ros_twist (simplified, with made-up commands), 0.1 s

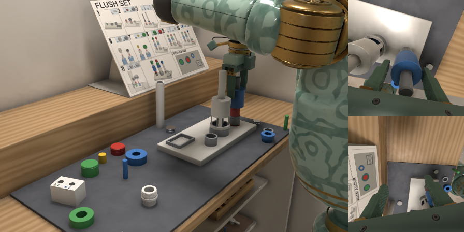R 560 -147 298, -1 0 -100, -88 -47 1, 68. L 405 -22 134, 0 0 -100, 20 -98 0, 60. Base. Camera -264 810 483, 70 -61 -38, -66 -75 1

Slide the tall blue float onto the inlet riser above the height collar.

right_twist: {linear: {x: 0.000, y: 0.000, z: 0.000}, angular: {x: 0.00, y: 0.00, z: 0.00}}
right_gripper: {position: 0.068}
left_twist: {linear: {x: -0.003, y: -0.002, z: 0.022}, angular: {x: 0.00, y: 0.00, z: 0.00}}
left_gripper: {position: 0.060}
cmd_vel: {linear: {x: 0.000, y: 0.000}, angular: {z: 0.00}}
